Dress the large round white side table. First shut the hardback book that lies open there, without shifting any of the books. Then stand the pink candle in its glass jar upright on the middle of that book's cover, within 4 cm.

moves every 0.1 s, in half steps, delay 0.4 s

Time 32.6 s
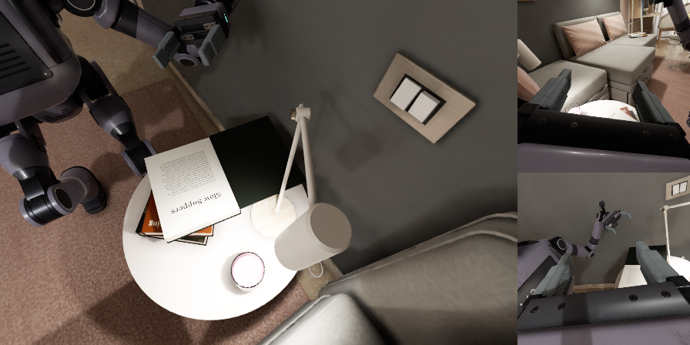C560 R390549292566509574573515433094e315601272 L466574349471507404410532529094e445625433

hold
L508508506500490506500
L519520516496474518500
L527532524495462528500
L530536527494458533500
L533540530492456533500
L531542531492456533500
L532544533490456534500
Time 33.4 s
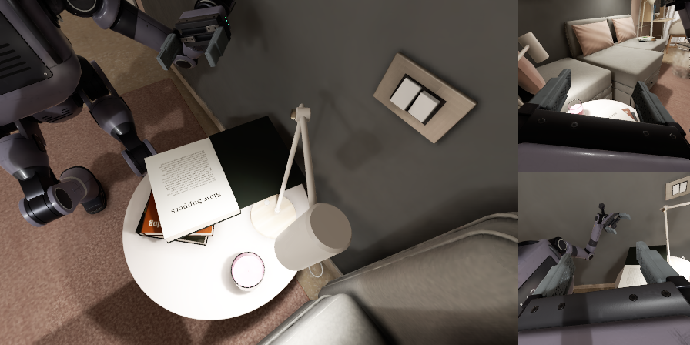C560 R390549292566509574573515433094e315601272 L469578352486503401403522514094e437631436

L532544533488458534492
L530548535489458536500
L530552535489460536480
L528554536487460537500
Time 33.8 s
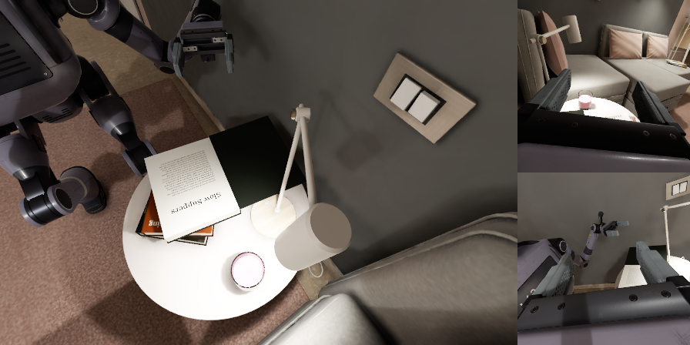C560 R390549292566509574573515433094e315601272 L475587359518497402402497482094e420639438

L528556536485460537488
L526558536485462537500e430518457
L526560536486464539500e439512458
L520546528489472530500e460502488
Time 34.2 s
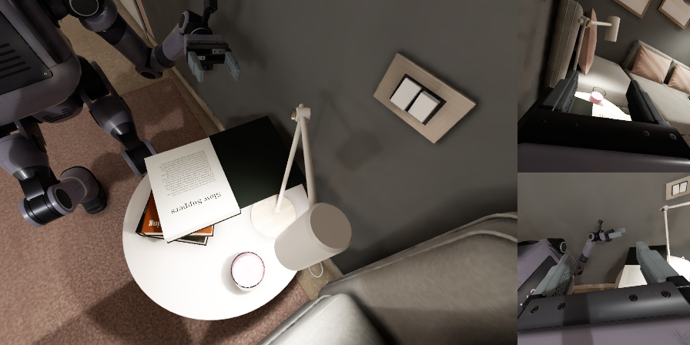C560 R390549292566509574573515433094e315601272 L482598366546497411415470457074e403644436

L510522514e486492525
L503506503499498502500e503486543
L504514507496494509486e497490528
L514540521490482523500e478502489
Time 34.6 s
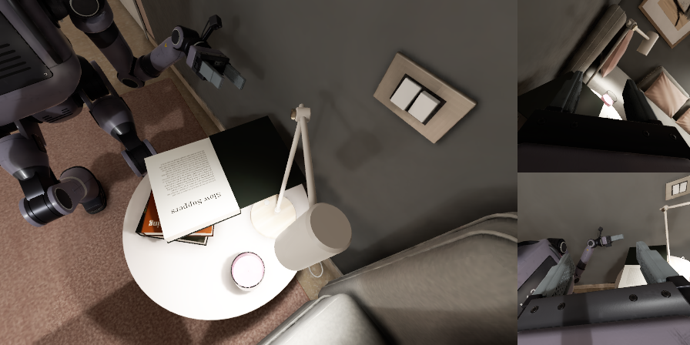C560 R390549292566509574573515433094e315601272 L487609373567503426439446442062e391646430

L517548524489478528500e474504482
L510530516493486519500e490494509
Le504486536
L504514507498494509490e502492522
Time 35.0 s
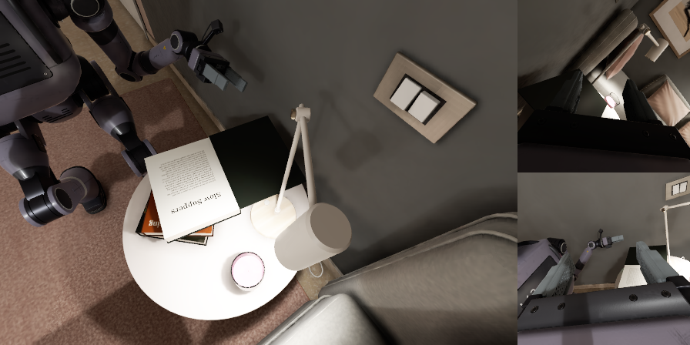C560 R390549292566509574573515433094e315602272 L488613375571507430448439441062e389645434

L513542519492484525500e488506478
L520570528486476539500e482514455
L522582529483472546500e491510467
L521586525486474549500e505504488
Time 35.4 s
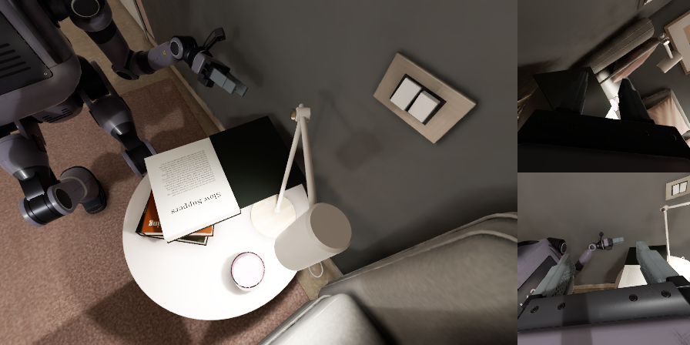C560 R390549292566509574573515433094e315601272 L490618378575512435459432440038e388643438

L520588520489478551500e518504491
L517584510490482546500e525508487
L512568499492486539500e525510479
L507546494495492528500
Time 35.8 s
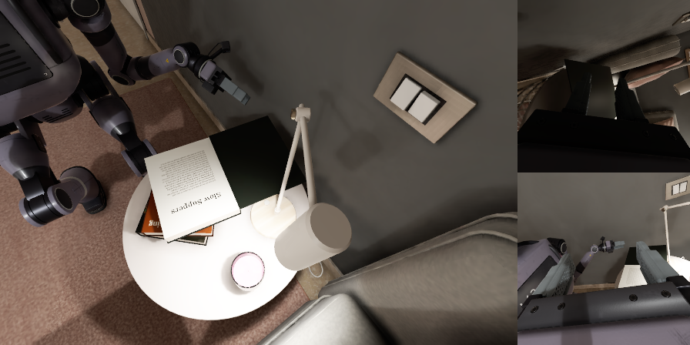C560 R390549292566509574573515433094e315602272 L494631383580527446488419443038e386645432

L503522495
hold
L500500500
hold
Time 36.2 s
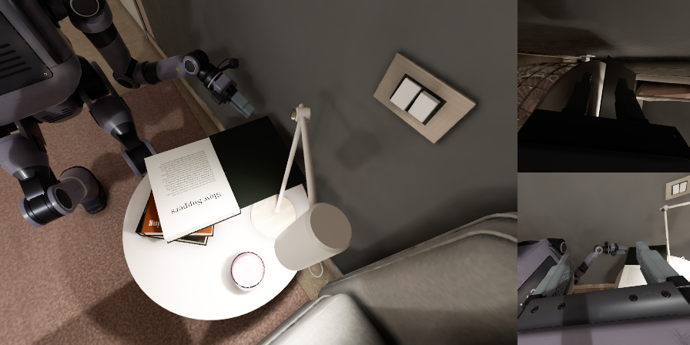C560 R390549292566509574573515433094e315601272 L497648384574548453522417449038e391646428

L504498493
L509498479
L513496465501500502500
L516492460
L513480465503506497500
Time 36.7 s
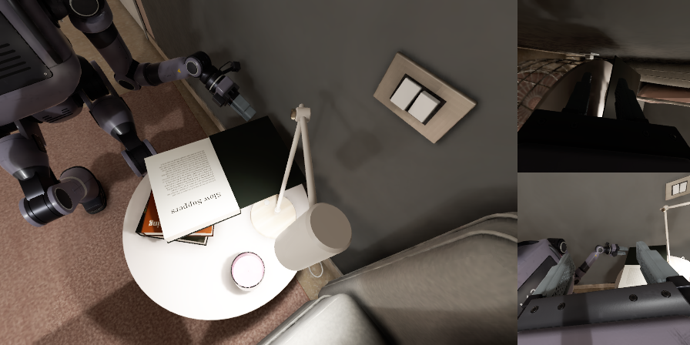C560 R390549292566509574573515433094e315601272 L498649383573549453523417449038e392647428

L502462477513522488500
L491448488520536480500
L482442488523544477500
L476444488524544475500
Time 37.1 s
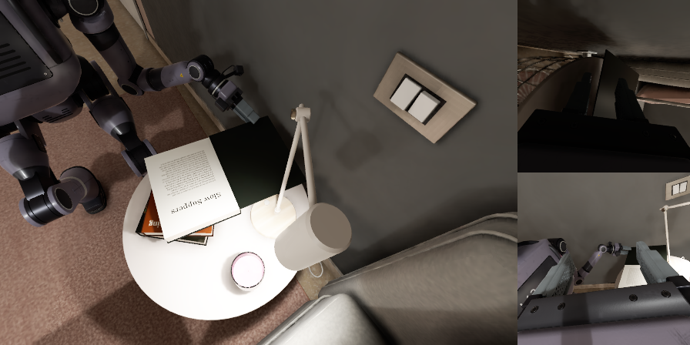C560 R390549292566509574573515433094e315601272 L501647376572550452523418448038e397648422

L471444485524544473500
L465446485522544473500
L460450484521544471500
L458454482521544470500
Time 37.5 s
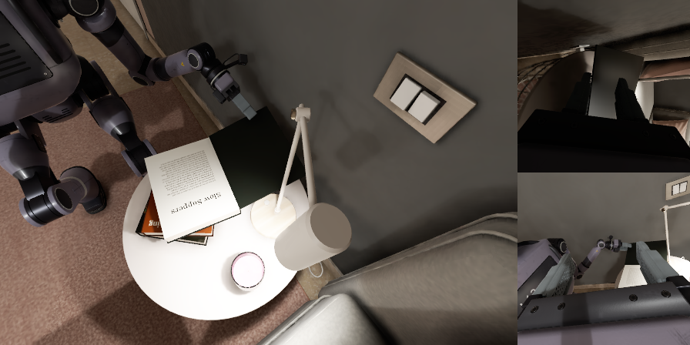C560 R390549292566509574573515433094e315601272 L497636374565548441493426433038e405644436

L454456481519544470500
L452460482518544468500
L447466481518544468500
L448472483516542467500
